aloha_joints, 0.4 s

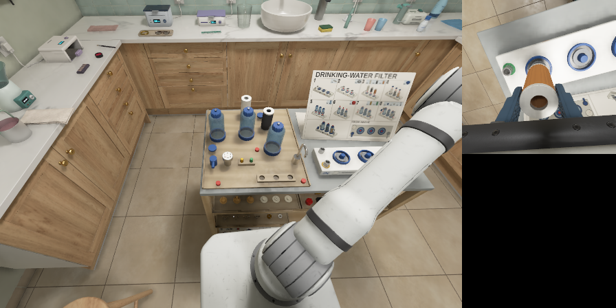R joints 58 48 63 0 70 -43, 418 -579 172, 0 0 -100, 26 97 0, 48. Torso joints 499. Base. Camera -2 142 703, 60 -6 -80, -10 -100 0
[1.018, 0.834, 1.096, 0.002, 1.215, -0.759, 0.44, 0.499, 0.000, 0.000, 0.000]

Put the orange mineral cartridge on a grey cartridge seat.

[1.018, 0.841, 1.101, 0.002, 1.203, -0.758, 0.35, 0.499, 0.000, 0.000, 0.000]
